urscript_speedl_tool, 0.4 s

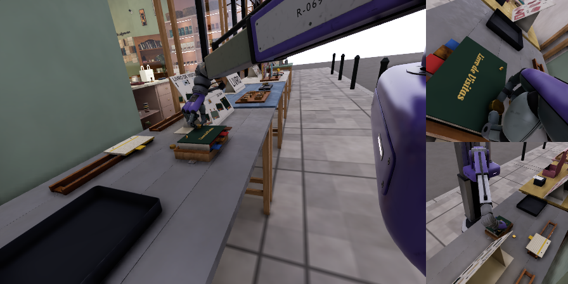R -89 243 738, 0 100 1, -57 1 -82, 3, tips 19 30 104, 18 64 105, 7 32 71, -8 28 65, -17 30 57. Base. Camera 1107, -5 39 92, 99 12 0

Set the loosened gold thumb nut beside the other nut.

speedl(in_tool([-0.001, 0.004, -0.002, 0.00, 0.00, -1.31]), a=5)
rq_move(255)
set_thumb([0.000, 0.000, 0.000])
set_index([0.000, 0.000, 0.000])
set_middle([0.000, 0.000, 0.000])
set_ring([0.000, 0.000, 0.000])
set_little([0.000, 0.000, 0.000])
set_base([0.000, 0.000, 0.000])
